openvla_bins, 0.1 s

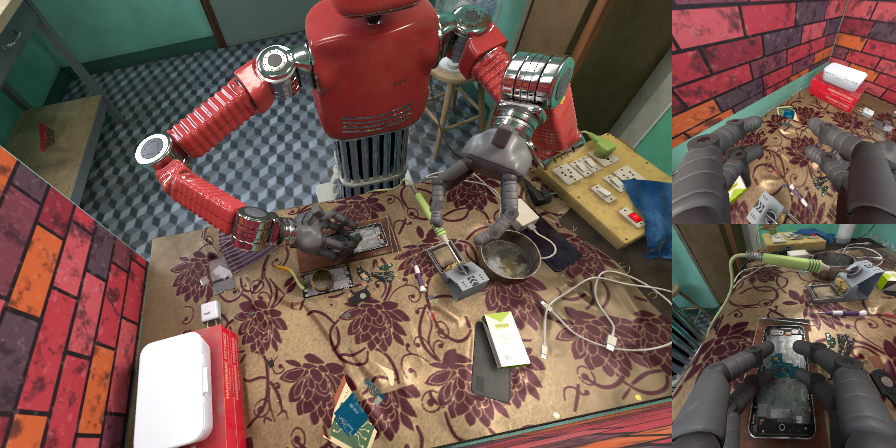R 33 30 814, 86 9 50, 24 80 -55, 20, tips 18 -18 147, 18 18 147, -18 20 147, -18 -20 147. L 184 6 514, -44 90 8, -82 -43 39, 50, tips 18 33 147, 18 -33 147, -18 -33 147, -18 33 147. Camera 744, -11 -53 -84

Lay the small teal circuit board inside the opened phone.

128 129 128 128 128 128 50 128 125 127 128 131 127 128 131 128 128 125 128 128 128 128 128 128 128 101 128 128 128 128 128 128 128 128 128 128 128 128
